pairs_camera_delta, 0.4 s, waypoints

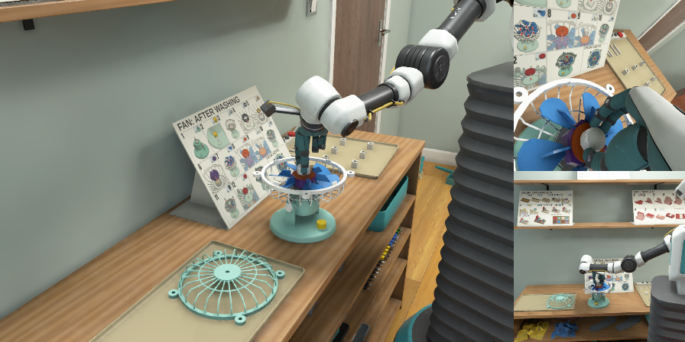R 113 -14 1140, 2 91 41, 1 -41 91, 26, tips 16 27 124, 24 67 125, 7 68 125, -10 43 56, -22 42 51. Base. Camera 627, -2 -91 -41

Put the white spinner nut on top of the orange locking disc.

position x=+0 y=+2 z=+1 rotation rx=+0.0 ry=+0.1 rz=-0.1 grip=+9 thumb thumb_x=-1 thumb_y=-4 thumb_z=+0 index index_x=+0 index_y=+4 index_z=+0 middle middle_x=+0 middle_y=+4 middle_z=+0 ring ring_x=+0 ring_y=-1 ring_z=+2 little little_x=+1 little_y=-1 little_z=+2 | base forward=+0 left=+0 turn_left=+0.0
